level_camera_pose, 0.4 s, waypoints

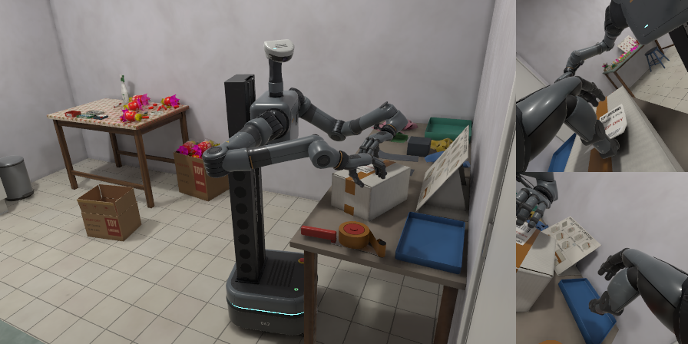R 360 577 1210, 48 87 10, 85 -49 17, 52, tips 17 12 123, 27 81 125, 6 81 124, -16 81 121. L 434 626 1509, -35 89 -30, 67 46 58, 77, tips 16 7 120, 27 -87 125, 6 -85 124, -18 -107 121. Base. Camera 820, -2 40 91, 100 5 0
R590644553548587510585451517052t500500500i500500500m500500500r500500500 L609657627465589470567546558077t500500500i500500500m500500500r500500500 B500500500

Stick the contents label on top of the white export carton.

Rm500499500r500499500 L608659626489599490575515565077t500497501i500499500m500497500
